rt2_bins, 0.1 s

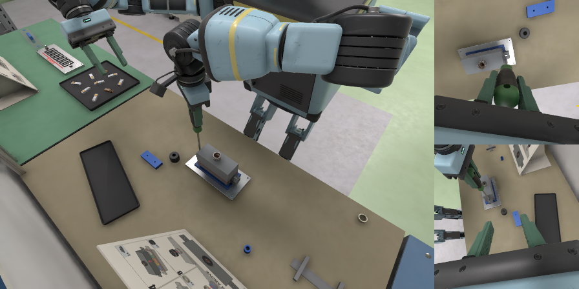R 503 -261 1166, 6 66 -75, 100 -9 1, 49. L 428 -51 1059, 0 0 -100, -43 -90 0, 33. Base. Camera 731 288 1504, -47 -41 -78, -65 76 -1

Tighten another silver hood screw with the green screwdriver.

0 128 128 128 128 128 128 142 129 128 126 128 128 128 254 128 128 128
